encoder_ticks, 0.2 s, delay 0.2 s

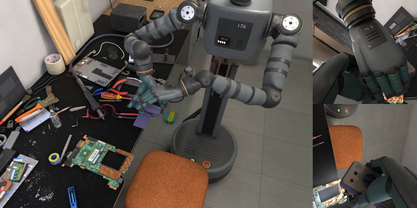R joints 26 55 -11 119 71 -92 -96, 434 -261 185, 68 -21 -70, -32 78 -54, 76, tips 21 1 127, 24 98 126, 3 85 128, -13 89 122, -33 110 99. L joints 55 2 -65 93 28 -47 11, 464 -219 222, 43 -36 -83, -29 81 -50, 58, tips 18 -12 127, 25 -90 128, 2 -79 130, -13 -77 121, -33 -109 99. Torso joints 711. Camera 1020 -11 907, -64 -21 -74, -32 95 1
2339,2672,1918,3407,2852,998,957,76,21,1,127,24,98,126,3,85,128,-13,89,122,-33,110,99,2677,2071,1312,3111,2367,1518,2168,58,18,-12,127,25,-90,128,2,-79,130,-13,-77,121,-33,-109,99,711

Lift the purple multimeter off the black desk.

2340,2672,1917,3407,2852,997,959,96,15,-12,123,21,103,125,4,101,125,-12,101,121,-29,105,101,2675,2070,1313,3112,2362,1519,2171,43,18,-46,123,25,-78,128,3,-70,128,-12,-67,119,-34,-112,97,711
